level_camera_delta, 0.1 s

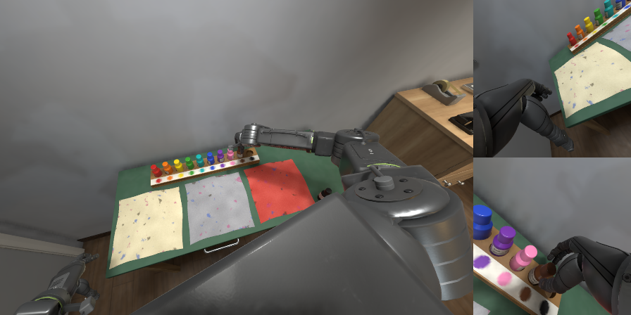R 16 619 488, 0 100 -1, -28 1 96, 35, tips 13 15 105, 20 63 105, 5 63 105, -8 34 55, -18 33 50. L -383 563 4, 0 100 0, 47 0 -88, 81, tips 13 10 103, 18 -89 104, 3 -90 105, -11 -90 102, -24 -88 86. Base. Head -28 55. Camera 1501, 0 82 57, 100 0 0

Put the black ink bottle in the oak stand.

R502477499500500500503t500498500i500501500m500502500r500500499l500500500 L500500500 B500500500 E500500
